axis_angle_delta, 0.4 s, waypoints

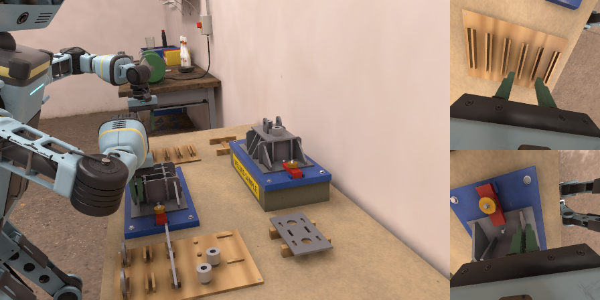R 371 -103 60, -1 0 -100, -100 1 1, 5. L 427 381 130, 0 -1 -100, -100 -1 0, 43. Base. Camera 411 -1134 536, 20 92 -33, 97 -24 -7

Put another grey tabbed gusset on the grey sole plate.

right position: 0.1 0.6 -0.3; rotation: 0.77 -0.30 0.57 0.5; gripper: 0.0
left position: 0.0 0.0 0.0
base: 0.0 0.0 0.0
